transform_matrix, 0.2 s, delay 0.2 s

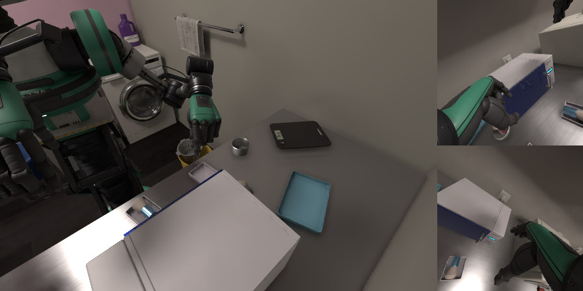R 472 48 337, 0 -1 -100, 100 0 0, 96, tips 15 -12 123, 21 106 124, 4 106 125, -13 107 122, -28 104 102. L 456 310 220, 19 -34 -92, -94 21 -27, 23, tips 14 -20 124, 15 -73 126, 6 -43 74, -10 -40 66, -22 -39 59. Camera 818 186 568, -65 35 -68, 52 85 -6
right matrix: 0.000 1.000 -0.001 0.472 1.000 0.000 -0.006 0.048 -0.006 -0.001 -1.000 0.337; gripper: 0.096; thumb: 0.015 -0.012 0.123; index: 0.021 0.106 0.124; middle: 0.004 0.106 0.125; ring: -0.013 0.107 0.122; little: -0.028 0.104 0.102
left matrix: -0.282 -0.940 0.191 0.456 -0.917 0.205 -0.343 0.310 0.283 -0.271 -0.920 0.220; gripper: 0.023; thumb: 0.014 -0.020 0.124; index: 0.015 -0.073 0.126; middle: 0.006 -0.043 0.074; ring: -0.010 -0.040 0.066; little: -0.022 -0.039 0.059

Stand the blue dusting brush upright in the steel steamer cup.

left matrix: -0.480 -0.847 0.230 0.438 -0.875 0.446 -0.188 0.239 0.057 -0.291 -0.955 0.205; ring: -0.010 -0.041 0.066; little: -0.021 -0.039 0.059
